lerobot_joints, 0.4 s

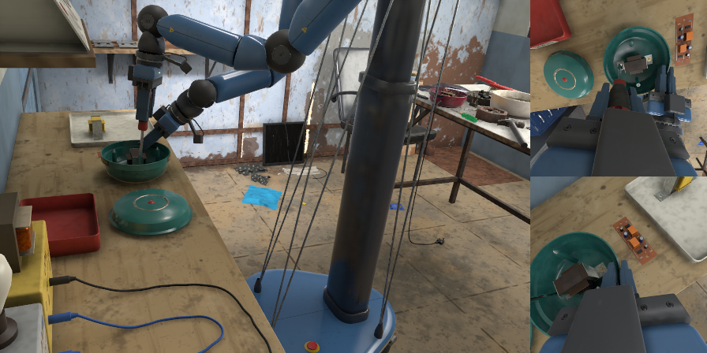R joints -18 -3 84 -38 -51 60, 531 -178 856, 65 -28 -71, -41 -91 -2, 11. L joints -33 29 74 -7 -98 8, 548 -61 980, 13 6 -99, -40 -91 -11, 33. Torso joints 803. Base. Camera 710 1100 1350, -36 -84 -41, -93 36 8
{"right_j1.pos": -18.3, "right_j2.pos": -3.4, "right_j3.pos": 84.0, "right_j4.pos": -37.7, "right_j5.pos": -50.6, "right_j6.pos": 59.8, "right_grip.pos": 11, "left_j1.pos": -33.4, "left_j2.pos": 29.1, "left_j3.pos": 73.6, "left_j4.pos": -7.0, "left_j5.pos": -98.2, "left_j6.pos": 7.9, "left_grip.pos": 35, "t1.pos": 803.1, "forward.pos": 0.0, "left.pos": 0.0, "turn_left.pos": 0.0}

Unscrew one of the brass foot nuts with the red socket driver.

{"right_j1.pos": -18.5, "right_j2.pos": -3.1, "right_j3.pos": 83.7, "right_j4.pos": -38.1, "right_j5.pos": -51.3, "right_j6.pos": 59.8, "right_grip.pos": 0, "left_j1.pos": -31.3, "left_j2.pos": 31.4, "left_j3.pos": 69.8, "left_j4.pos": -4.3, "left_j5.pos": -98.2, "left_j6.pos": -6.9, "left_grip.pos": 1, "t1.pos": 803.2, "forward.pos": 0.1, "left.pos": 0.1, "turn_left.pos": 0.0}
